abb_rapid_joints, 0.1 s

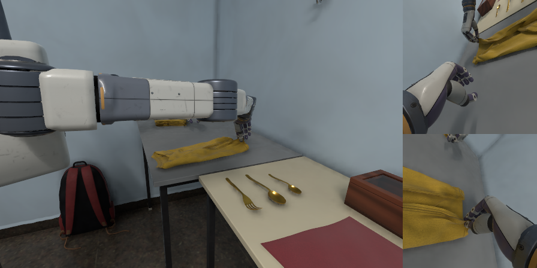R joints 85 18 -98 44 106 -36 -31, 792 -115 834, 21 -3 -98, 68 72 12, 0, tips 15 39 125, 22 51 126, 4 49 126, -13 47 121, -28 49 109. L joints 80 11 -33 11 82 -73 -86, 778 182 868, 19 -16 -97, -31 93 -21, 29, tips 15 -25 124, 21 -69 126, 4 -69 125, -13 -69 121, -27 -71 109. Torso joints 600. Camera 42 -628 1142, 66 68 -31, 72 -70 0
T_ROB_R: MoveAbsJ [85.1,18.3,-98.4,43.8,106.1,-35.6,-31.2], vmax, fine, tool0;
T_ROB_R: g_MoveTo 0.0;
T_ROB_R: Set_thumb [14.9,39.3,124.8];
T_ROB_R: Set_index [21.7,50.6,125.7];
T_ROB_R: Set_middle [3.8,49.1,125.6];
T_ROB_R: Set_ring [-12.6,46.9,121.4];
T_ROB_R: Set_little [-27.8,48.9,109.3];
T_ROB_L: MoveAbsJ [80.1,10.5,-32.5,10.5,81.7,-72.8,-86.1], vmax, fine, tool0;
T_ROB_L: g_MoveTo 29.4;
T_ROB_L: Set_thumb [14.8,-24.5,124.3];
T_ROB_L: Set_index [20.8,-68.8,125.5];
T_ROB_L: Set_middle [3.8,-69.1,125.3];
T_ROB_L: Set_ring [-12.6,-69.3,121.2];
T_ROB_L: Set_little [-27.0,-71.0,108.8];
Set_torso [600.3];

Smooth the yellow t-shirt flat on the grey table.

T_ROB_R: MoveAbsJ [86.1,18.5,-98.2,44.3,105.9,-37.1,-30.5], vmax, fine, tool0;
T_ROB_R: g_MoveTo 0.2;
T_ROB_R: Set_thumb [18.6,70.9,109.9];
T_ROB_R: Set_index [18.8,30.9,116.5];
T_ROB_R: Set_middle [4.8,40.1,120.9];
T_ROB_R: Set_ring [-12.6,46.8,121.4];
T_ROB_L: MoveAbsJ [80.1,10.5,-32.5,10.4,81.7,-72.8,-86.1], vmax, fine, tool0;
T_ROB_L: g_MoveTo 29.3;
T_ROB_L: Set_thumb [14.8,-24.6,124.3];
T_ROB_L: Set_index [20.6,-68.9,125.5];
T_ROB_L: Set_middle [3.8,-69.9,125.2];
T_ROB_L: Set_little [-27.1,-71.1,108.8];
